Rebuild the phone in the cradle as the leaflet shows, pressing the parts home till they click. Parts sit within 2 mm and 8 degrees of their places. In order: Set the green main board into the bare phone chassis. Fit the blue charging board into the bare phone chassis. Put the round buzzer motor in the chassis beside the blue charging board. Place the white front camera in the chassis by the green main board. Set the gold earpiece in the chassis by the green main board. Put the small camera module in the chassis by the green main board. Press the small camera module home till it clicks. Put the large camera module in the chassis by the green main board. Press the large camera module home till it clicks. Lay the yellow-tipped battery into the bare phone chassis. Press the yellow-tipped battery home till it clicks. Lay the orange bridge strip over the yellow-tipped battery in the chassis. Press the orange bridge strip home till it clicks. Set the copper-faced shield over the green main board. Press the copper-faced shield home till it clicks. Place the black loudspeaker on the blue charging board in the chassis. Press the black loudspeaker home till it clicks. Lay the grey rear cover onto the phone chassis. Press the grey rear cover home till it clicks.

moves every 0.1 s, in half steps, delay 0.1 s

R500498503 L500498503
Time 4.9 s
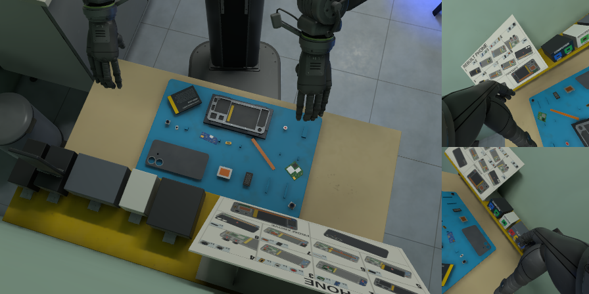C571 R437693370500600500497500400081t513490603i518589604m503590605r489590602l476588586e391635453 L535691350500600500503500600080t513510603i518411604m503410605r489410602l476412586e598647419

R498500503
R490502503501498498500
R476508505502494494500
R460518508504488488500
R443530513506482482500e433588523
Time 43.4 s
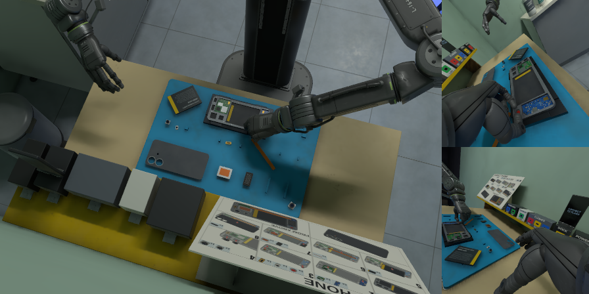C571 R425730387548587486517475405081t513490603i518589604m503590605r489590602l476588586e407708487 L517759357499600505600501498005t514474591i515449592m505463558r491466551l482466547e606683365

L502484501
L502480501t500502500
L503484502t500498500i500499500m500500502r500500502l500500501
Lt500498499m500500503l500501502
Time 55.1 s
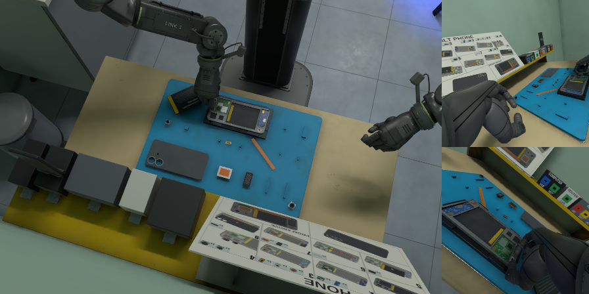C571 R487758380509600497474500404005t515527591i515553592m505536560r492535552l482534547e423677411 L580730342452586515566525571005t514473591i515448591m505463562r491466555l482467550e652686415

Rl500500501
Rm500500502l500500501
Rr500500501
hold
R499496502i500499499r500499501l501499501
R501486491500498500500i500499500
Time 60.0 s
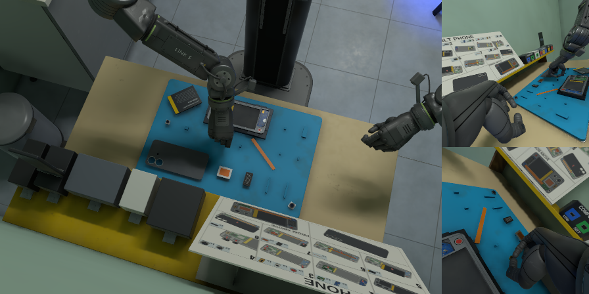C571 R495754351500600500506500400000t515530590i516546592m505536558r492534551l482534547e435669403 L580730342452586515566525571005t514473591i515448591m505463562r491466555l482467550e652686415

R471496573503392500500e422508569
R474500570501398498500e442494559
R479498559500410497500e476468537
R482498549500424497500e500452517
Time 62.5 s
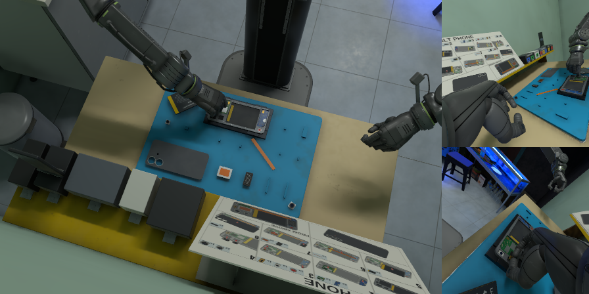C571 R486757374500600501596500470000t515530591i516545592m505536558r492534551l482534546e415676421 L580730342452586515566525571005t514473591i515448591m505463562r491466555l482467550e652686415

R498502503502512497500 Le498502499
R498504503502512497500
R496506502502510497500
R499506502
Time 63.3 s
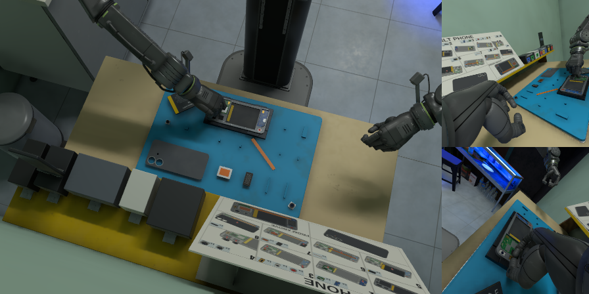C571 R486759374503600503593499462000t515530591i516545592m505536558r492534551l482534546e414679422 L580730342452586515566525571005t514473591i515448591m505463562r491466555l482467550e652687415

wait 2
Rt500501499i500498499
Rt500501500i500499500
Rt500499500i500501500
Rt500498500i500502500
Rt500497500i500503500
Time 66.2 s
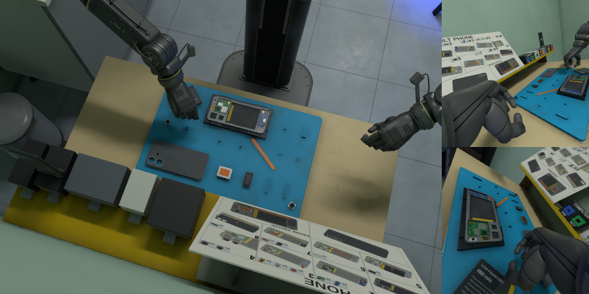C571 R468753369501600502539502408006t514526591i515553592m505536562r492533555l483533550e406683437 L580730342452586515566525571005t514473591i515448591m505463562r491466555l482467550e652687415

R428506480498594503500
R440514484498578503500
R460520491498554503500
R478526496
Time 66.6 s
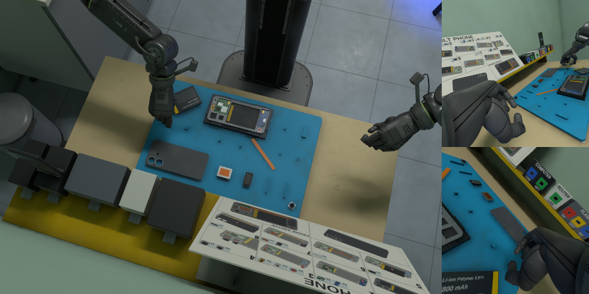C571 R456753365501600501485501401006t514526591i515553592m505536562r492533555l483533550e406686437 L580730342452586515566525571005t514473591i515448591m505463562r491466555l482467550e652687415

R490522500499512502500
R497516500
hold
hold
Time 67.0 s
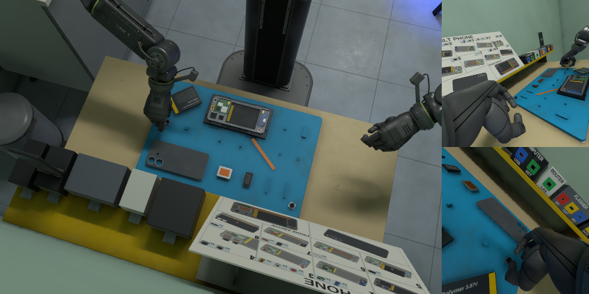C571 R453757364500600500472500404006t514526591i515553592m505536562r492533555l483533550e406688435 L580730342452586515566525571005t514473591i515448591m505463562r491466555l482467550e652687415

hold
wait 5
R499508502500502500500
R499516502
R499516502
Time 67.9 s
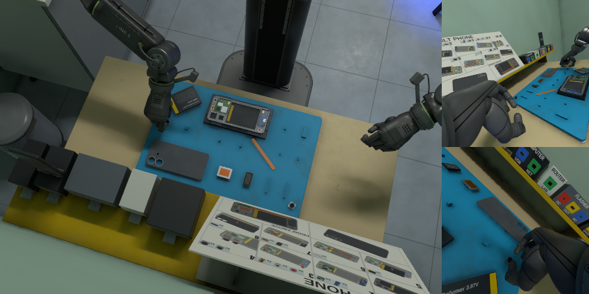C571 R453758364500600500472500404006t514526591i515553592m505536562r492533555l483533550e406689435 L580730342452586515566525571005t514473591i515448591m505463562r491466555l482467550e652687415

hold
R500502503
hold
hold
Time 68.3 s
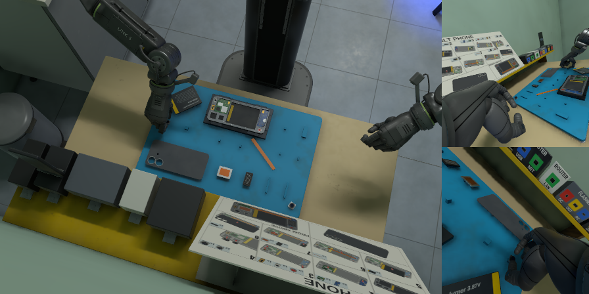C571 R453760363500600500471500404006t514526591i515553592m505536562r492533555l483533550e407690434 L580730342452586515566525571005t514473591i515448591m505463562r491466555l482467550e652687415

Rt500505500i500495500
hold
Ri500494500
Rt500503500i501494500
Rt500502500i501494499
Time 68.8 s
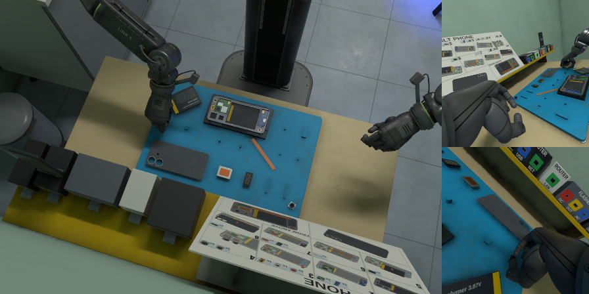C571 R453760364500600500471500404000t514530591i515549592m505536562r492533555l483533550e407690434 L580730342452586515566525571005t514473591i515448591m505463562r491466555l482467550e652687415

Rt500500499i500498498l500500499
R499496502t500501498m500500498r500500498l500500498
R499490502m500500497
R499478502t501504498i501497499r500500498l500500498
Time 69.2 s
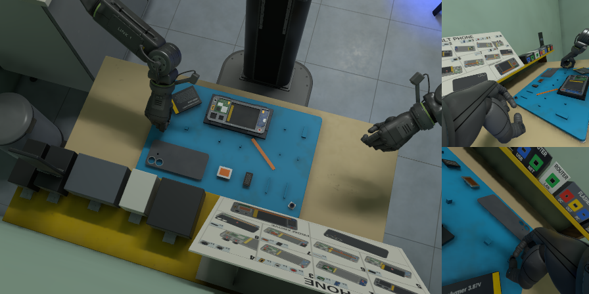C571 R453760363500600500471500404000t514529591i515547592m505536562r492533555l482533549e407690434 L580730342452586515566525571005t514473591i515448591m505463562r491466555l482467550e652687415

R500464503m500500498r500500498
R518458503m500500498l500501498
R548460505t500503499r500501498e511480471
R582470506
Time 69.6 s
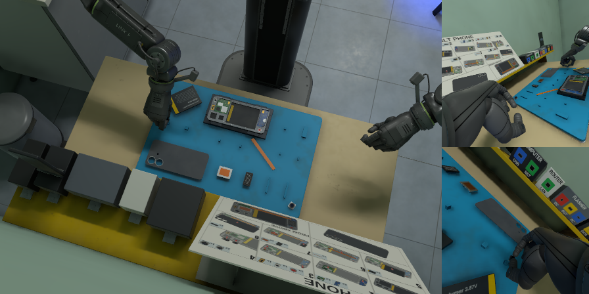C571 R454755363500600500471500404000t515530590i516547592m506536559r492533552l482533547e406688435 L580730342452586515566525571005t514473591i515448591m505463562r491466555l482467550e652687415

R609482507e547486415
R625492509e564474396
R630496508500498500500e583454387 Le498494499
R622502510e596444389
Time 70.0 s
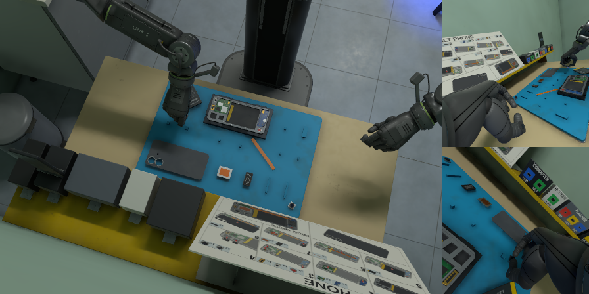C571 R469751364500600500471500404000t514529591i516547592m506536558r492534551l482534546e413685423 L580730342452586515566525571005t514473591i515448591m505463562r491466555l482467550e652687415

R605510509e594448405
R577516507e582460429
R545524506e559478454
R521522505e533490475
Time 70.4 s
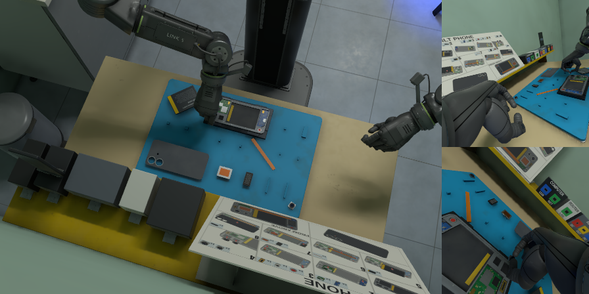C571 R488753366500600500472500404000t514529591i516547592m506536558r492534551l482534546e428677407 L580730342452586515566525571005t514473591i515448591m505463562r491466555l482467550e652686415

R505518504
hold
R499504502
hold
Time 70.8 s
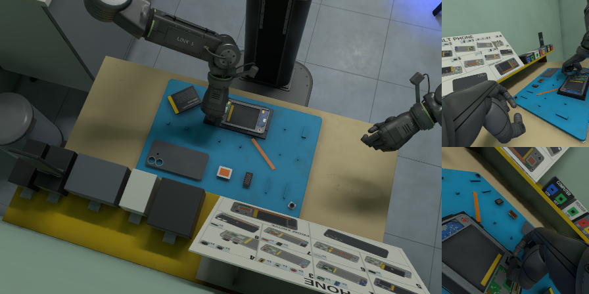C571 R491756366500600500472500404000t514529591i516547592m506536558r492534551l482534546e432676404 L580730342452586515566525571005t514473591i515448591m505463562r491466555l482467550e652686415

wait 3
R498500503498502499500
R498500503494504498500
R499502504492504497500
R499502504492504497500t502503499i500497499
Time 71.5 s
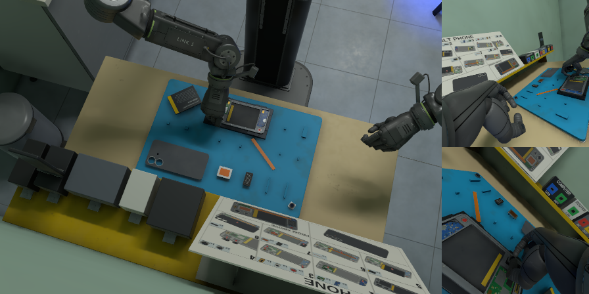C571 R491756366500600499471500404000t514529591i516547592m506536558r492534551l482534546e432677404 L580730342452586515566525571005t514473591i515448591m505463562r491466555l482467550e652686415

R499502504492504497500
R496502505492506497500
R498504503492506497500
R498506503495504496500
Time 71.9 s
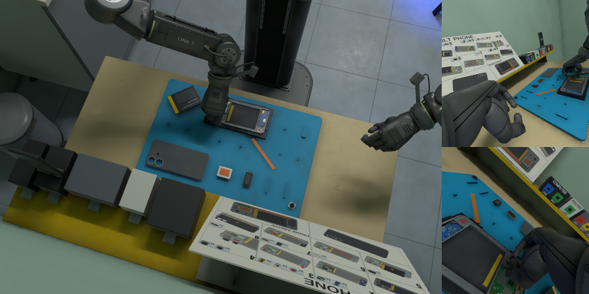C571 R491757366502600495469496405000t516529591i516547593m506536558r492534551l482534546e432678404 L580730342452586515566525571005t514473591i515448591m505463562r491466555l482467550e652686415

R499508504497502498500
R498508503
hold
hold
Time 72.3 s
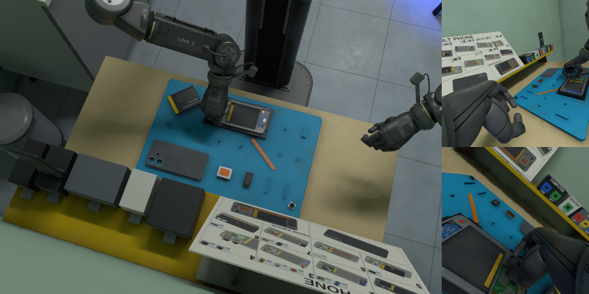C571 R491758366503600493467494406000t516530591i516547593m506536558r492534551l482534546e431680404 L580730342452586515566525571005t514473591i515448591m505463562r491466555l482467550e652686415

hold
hold
hold
R500504503494484515500
R502506504487472528500e526490482
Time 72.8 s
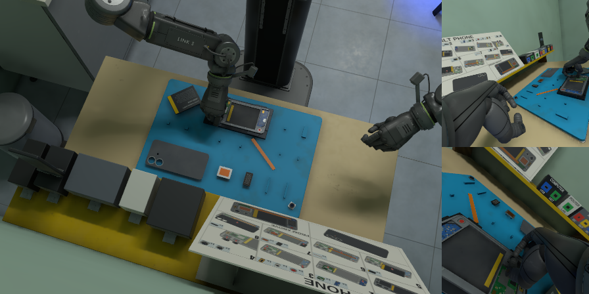C571 R491758366503600492467494406000t516530590i516547592m506536558r492534551l482534546e431680404 L580730342452586515566525571005t514473591i515448591m505463562r491466555l482467550e652686415

R502504504487472528500
hold
R499502504497494508500
Rt499503499
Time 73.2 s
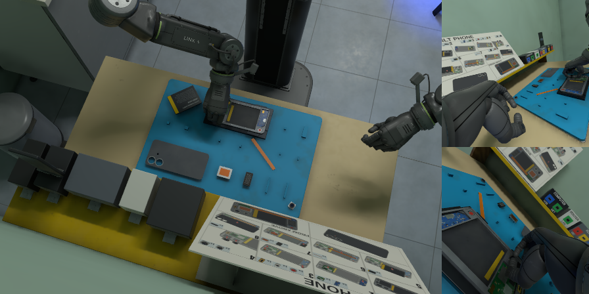C571 R491759366492599486481485403000t516530590i516547592m506536558r492534551l482534546e434679402 L580730342452586515566525571005t514473591i515448591m505463562r491466555l482467550e652687415

hold
R499502502
hold
hold
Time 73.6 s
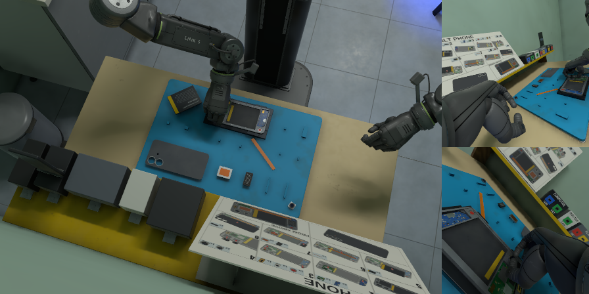C571 R491759366491599486481484403000t515530590i516547592m506536558r492534551l482534546e435679402 L580730342452586515566525571005t514473591i515448591m505463562r491466555l482467550e652687415

Rt500502499
Rt500501500i500499500
Rt500499500i500501500
Rt500498500i500502500
Rt500497500i500503500
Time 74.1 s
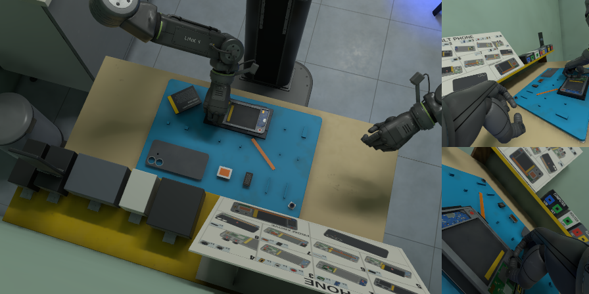C571 R491759366491599486481484403000t515530590i516547592m506536558r492534551l482534546e435679402 L580730342452586515566525571005t514473591i515448591m505463562r491466555l482467550e652687415

Rt500497500i500503500
Rt500497500
Rt500497500
R498496503t500499500i499502499m500500502r500500502l500500501
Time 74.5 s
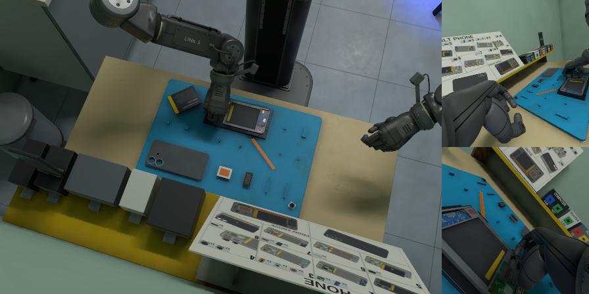C571 R491759366491599486481484403004t515527590i516550592m506536558r492534551l482534546e435679402 L580730342452586515566525571005t514473591i515448591m505463562r491466555l482467550e652687415

R498488503t500501500m500500503
R498480503m500500504r500499502
R500480503r499500502l500500501
Rl500500501
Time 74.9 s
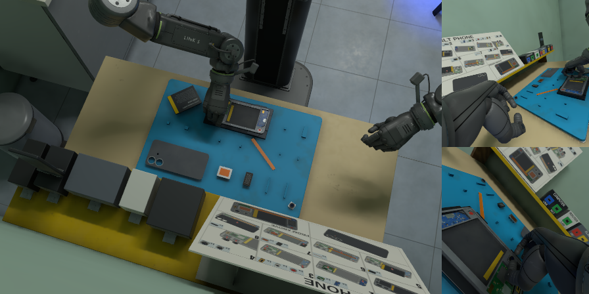C571 R490758366491599486481484403005t515526590i515552591m506536560r492534553l482534547e434678402 L580730342452586515566525571005t514473591i515448591m505463562r491466555l482467550e652687415

Rr500500502l500500501
Ri500499500l500500501
Rr500500501l500500501
hold
R498500503501500498500t499504500i500495500l500499501
R499502502505500496500
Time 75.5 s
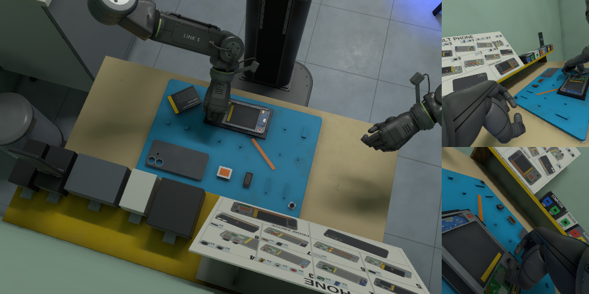C571 R491756366491599486481484403005t515527590i515552592m506536562r492534555l482534549e434677402 L580730342452586515566525571005t514473591i515448591m505463562r491466555l482467550e652687415

R499504502509500491500i501495500
R499504502510500490500t500503500i501495500
R497504500511498488500i500495500
R497504500510498490500t500503500
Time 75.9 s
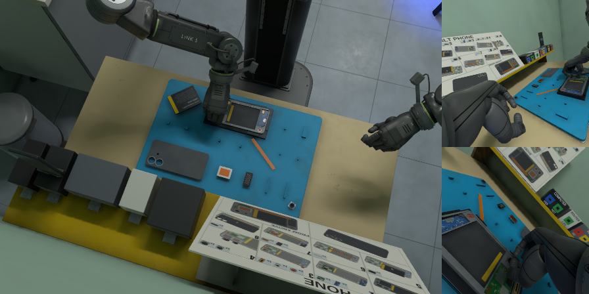C571 R491757366494599490481489402000t514531590i516546592m506536562r492534555l482533550e433677403 L580730342452586515566525571005t514473591i515448591m505463562r491466555l482467550e652687415

R499506502508500493500t500503500i500497499
R499508502505500496500t500504500
R500512503t500504500
R499514502t501502498i501497498r500500499l501500500e502506497
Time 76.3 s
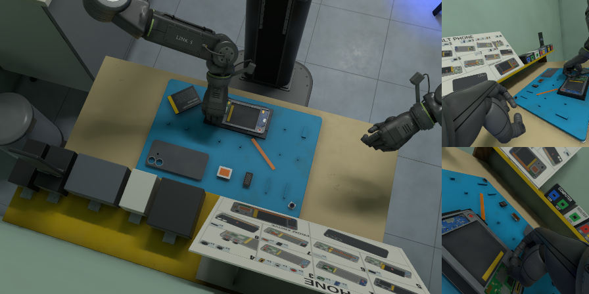C571 R491758366499600495481494402000t514533591i516543592m506536562r492534555l482533550e431677404 L580730342452586515566525571005t514473591i515448591m505463562r491466555l482467550e652687415

R498516503t501504497i501494497m500500498r500500498l501500499e506506495
R498520503t502510494i502489493m500500497l501500498
R498522503t503515491i503485490r500500497
Rm500500497l501500498
